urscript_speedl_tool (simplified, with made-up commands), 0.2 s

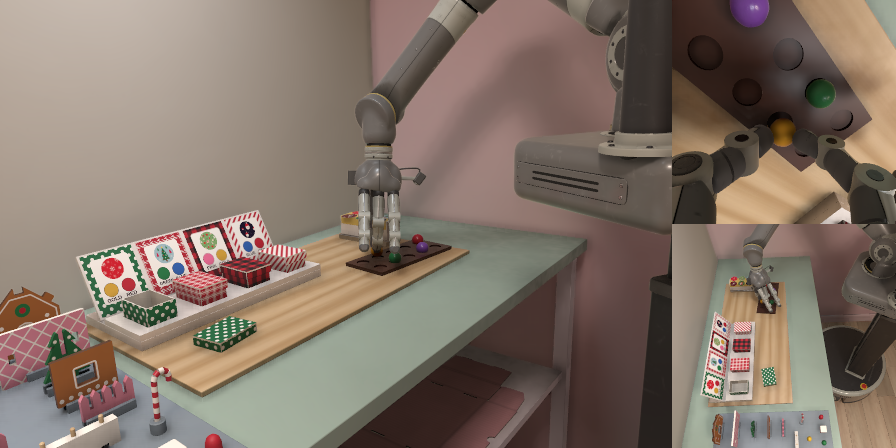R 71 318 1127, -7 99 -15, -1 -15 -99, 16, tips 0 -22 176, 30 109 169, 0 18 178, -30 113 166. Base. Camera 371, -1 24 97, 100 5 0

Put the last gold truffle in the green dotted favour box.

speedl(in_tool([-0.092, 0.091, -0.089, -0.01, 0.02, -0.11]), a=5)
rq_move(252)
set_thumb([0.000, 0.000, 0.000])
set_index([0.000, 0.000, 0.000])
set_middle([0.000, 0.000, 0.000])
set_ring([0.000, 0.000, 0.000])
set_base([0.000, 0.000, 0.00])
